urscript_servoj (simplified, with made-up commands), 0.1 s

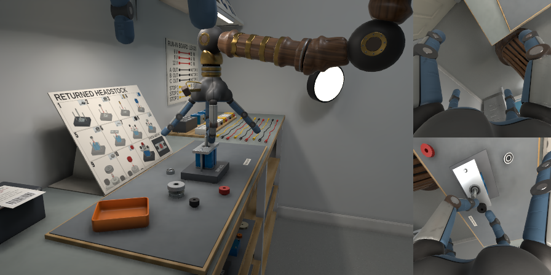R joints 11 3 13 97 0 -100 53, 525 -430 124, 0 1 -100, 23 -97 0, 28, tips 0 -23 179, 142 0 161, 1 24 179, -145 0 158. L joints -66 62 96 120 -63 -99 37, 559 205 368, 0 0 -100, 0 -100 0, 195, tips 0 110 179, 110 0 179, 0 -110 179, -110 0 179. Torso joints 681. Base. Camera 412 435 322, 14 -96 -23, -99 -15 0
right: servoj([0.1867, 0.0555, 0.2283, 1.6987, -0.0073, -1.7499, 0.9179])
right: rq_move(219)
right: set_thumb([0.000, -0.023, 0.179])
right: set_index([0.142, 0.000, 0.161])
right: set_middle([0.001, 0.024, 0.179])
right: set_ring([-0.145, 0.000, 0.158])
left: servoj([-1.1461, 1.0850, 1.6697, 2.0913, -1.0988, -1.7266, 0.6392])
left: rq_move(0)
left: set_thumb([0.000, 0.110, 0.179])
left: set_index([0.110, 0.000, 0.179])
left: set_middle([0.000, -0.110, 0.179])
left: set_ring([-0.110, 0.000, 0.179])
set_torso([0.681])
set_base([0.000, 0.000, 0.0000])

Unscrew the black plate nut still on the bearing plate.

right: servoj([0.1874, 0.0536, 0.2288, 1.7006, -0.0049, -1.7474, 0.9130])
right: set_index([0.147, 0.000, 0.157])
right: set_ring([-0.146, 0.000, 0.157])
set_base([0.000, 0.000, -0.0004])
